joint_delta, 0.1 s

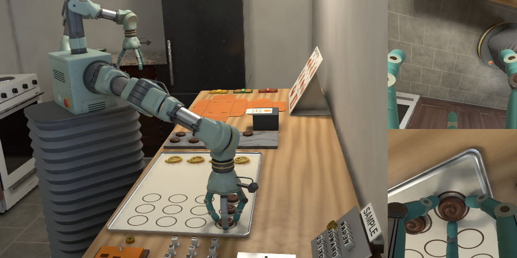R joints 63 98 -103 38 -79 83 -83, 98 -839 20, 0 0 -100, -99 14 0, 46, tips 0 -31 146, 27 15 146, -26 15 146. L joints -24 133 12 95 -75 85 -102, 441 440 247, 0 0 -100, 0 -100 0, 142, tips 0 82 147, 71 -41 147, -71 -41 147. Torso joints 367. Base. Camera -541 -1781 651, 49 82 -31, 85 -53 -7

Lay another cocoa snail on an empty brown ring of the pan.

R482521567528444528513510t500495500i504503500m496503500 B500500500
